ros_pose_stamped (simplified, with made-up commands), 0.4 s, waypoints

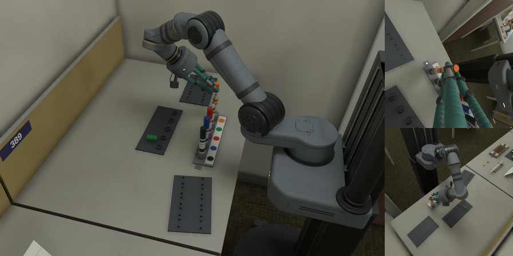R 411 -265 914, -65 -28 -70, -64 -28 71, 25. Base. Camera 223 851 1705, 17 -73 -66, -97 -26 3
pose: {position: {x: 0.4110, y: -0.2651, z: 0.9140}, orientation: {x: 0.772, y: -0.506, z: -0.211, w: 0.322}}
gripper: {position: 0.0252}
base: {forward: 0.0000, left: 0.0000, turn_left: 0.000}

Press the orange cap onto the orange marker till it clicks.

pose: {position: {x: 0.4097, y: -0.2640, z: 0.9097}, orientation: {x: 0.774, y: -0.504, z: -0.214, w: 0.319}}
gripper: {position: 0.0153}
